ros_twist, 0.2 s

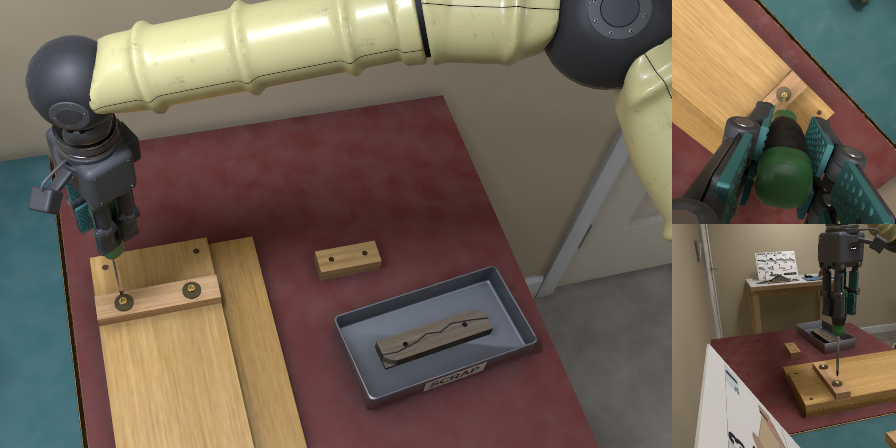R 845 94 240, 1 0 -100, 100 5 1, 27. Base. Camera 274 316 1099, 39 -41 -82, -64 -77 8

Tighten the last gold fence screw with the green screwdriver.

twist: {linear: {x: 0.007, y: -0.002, z: -0.024}, angular: {x: 0.00, y: 0.00, z: 0.00}}
gripper: {position: 0.018}
cmd_vel: {linear: {x: 0.000, y: 0.000}, angular: {z: 0.00}}
